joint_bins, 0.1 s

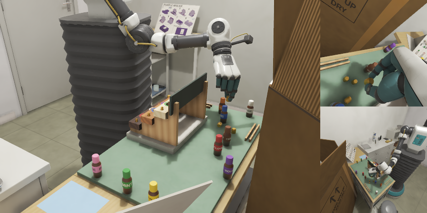R joints 27 -7 72 -40 -83 66, 545 -270 147, 0 0 -100, 43 -90 0, 3, tips 15 33 124, 16 59 126, 7 44 64, -10 41 57, -22 41 52. Torso joints 450. Base. Camera 577 -1140 513, -27 86 -43, 95 30 0

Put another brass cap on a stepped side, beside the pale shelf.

123 132 147 132 117 122 0 128 128 128 128 128 128 128 128 128 128 128 128 128 128 128 128 128 128 128
